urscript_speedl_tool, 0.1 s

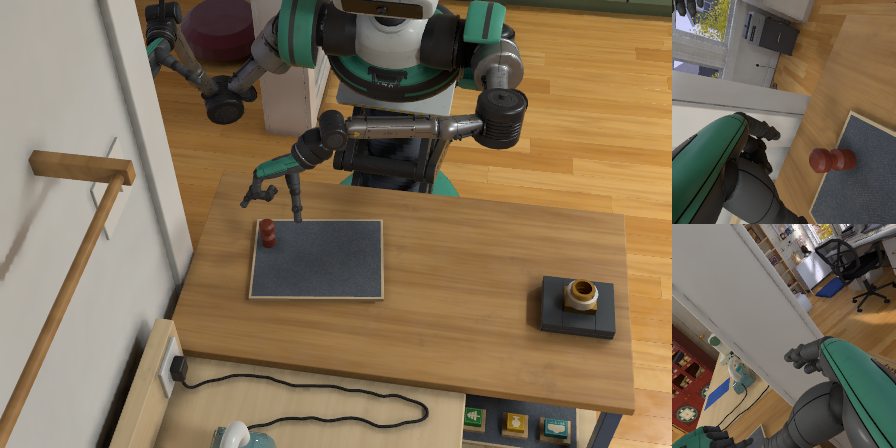R -362 1168 1367, 60 25 -76, -78 -3 -63, 96, tips 15 -12 123, 21 106 124, 4 106 125, -13 107 122, -28 104 102. L -164 1314 1171, -19 86 -48, 93 0 -36, 72, tips 15 12 123, 16 -106 124, 6 -44 75, -10 -40 66, -21 -39 60. Base. Camera 1434, -2 76 65, 100 3 0

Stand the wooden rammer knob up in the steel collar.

speedl(in_tool([0.000, 0.000, 0.000, 0.00, 0.00, 0.00]), a=5) # right
rq_move(0) # right
set_thumb([0.000, 0.000, 0.000]) # right
set_index([0.000, 0.000, 0.000]) # right
set_middle([0.000, 0.000, 0.000]) # right
set_ring([0.000, 0.000, 0.000]) # right
set_little([0.000, 0.000, 0.000]) # right
speedl(in_tool([0.040, -0.039, 0.042, 0.00, 0.00, 0.00]), a=5) # left
rq_move(120) # left
set_thumb([0.000, -0.028, -0.002]) # left
set_index([0.004, 0.035, -0.003]) # left
set_middle([0.000, 0.000, 0.000]) # left
set_ring([0.000, 0.000, 0.000]) # left
set_little([0.000, 0.000, 0.000]) # left
set_base([0.000, 0.000, 0.00])
